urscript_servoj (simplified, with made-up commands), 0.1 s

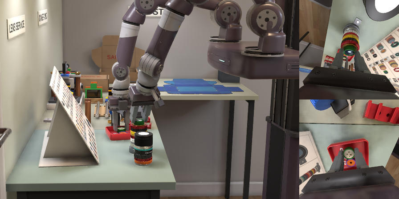R joints 4 64 25 79 0 13 -100, 453 -219 30, -1 0 -100, -99 -11 1, 34. L joints -16 21 80 56 70 26 -127, 416 -5 122, 10 -45 -89, 98 22 0, 35. Torso joints 870. Base. Camera 672 1644 542, -17 -96 -21, -99 17 2
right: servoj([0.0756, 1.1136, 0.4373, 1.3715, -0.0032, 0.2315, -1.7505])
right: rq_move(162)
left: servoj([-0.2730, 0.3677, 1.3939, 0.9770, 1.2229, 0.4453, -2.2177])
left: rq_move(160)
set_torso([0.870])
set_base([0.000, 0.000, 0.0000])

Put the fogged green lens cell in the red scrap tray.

right: servoj([0.0764, 1.1384, 0.4375, 1.3516, -0.0025, 0.2216, -1.7520])
right: rq_move(255)
left: servoj([-0.2744, 0.3860, 1.4056, 0.9516, 1.2371, 0.4418, -2.2311])
left: rq_move(168)
set_base([0.000, 0.000, -0.0004])
